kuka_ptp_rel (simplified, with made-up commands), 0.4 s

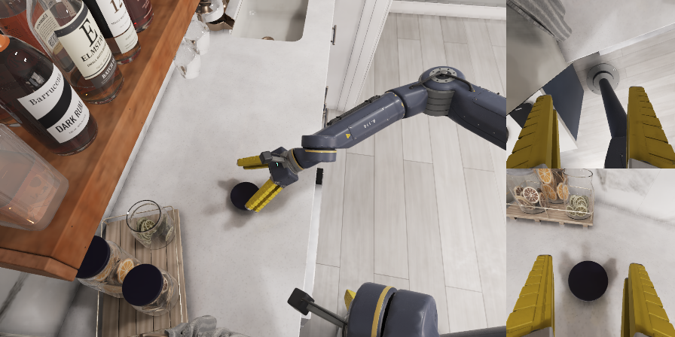R joints 75 31 -89 92 -142 36 -154, 759 -21 83, 61 57 -55, 69 -73 0, 110. L joints -24 147 36 132 149 -68 87, 391 216 296, 0 0 -100, 15 -99 0, 110. Camera 482 297 894, 31 -40 -86, -84 -54 -5

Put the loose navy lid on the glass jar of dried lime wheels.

R: PTP_REL {A1 -0.28, A2 -0.35, A3 -0.10, A4 -0.75, A5 0.10, A6 -0.52, A7 -0.10}
